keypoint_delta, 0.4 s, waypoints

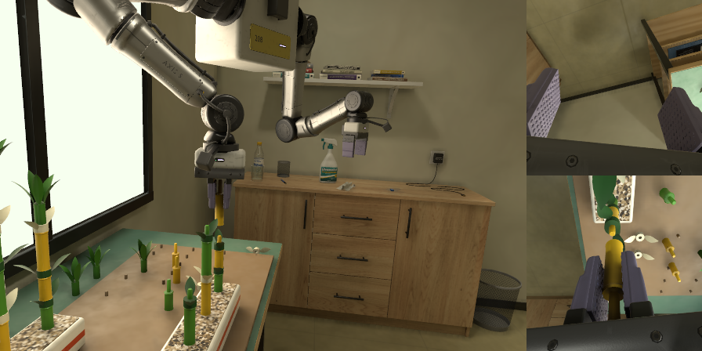R -79 184 702, 0 100 0, -100 0 -3, 17. L 322 132 1240, 0 100 0, -60 0 -80, 94. Base. Camera 441, 1 18 98, 100 -4 0

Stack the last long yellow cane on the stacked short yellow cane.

R502505496483501500516501501 L500500500 B500500500
